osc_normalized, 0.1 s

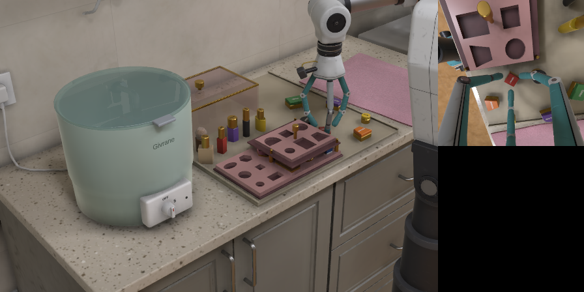R 409 -222 42, 0 0 -100, 65 -76 0, 43, tips 0 -28 199, 24 14 200, -24 14 199. Base. Camera -387 1062 879, 58 -63 -51, -75 -66 -4

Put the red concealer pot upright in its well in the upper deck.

[0.000, 0.001, -0.024, 0.000, 0.000, 0.000, 0.51, 0.000, 0.000, 0.000, 0.000, 0.000, 0.000, 0.000, 0.000, 0.000, 0.000, 0.000, 0.000]
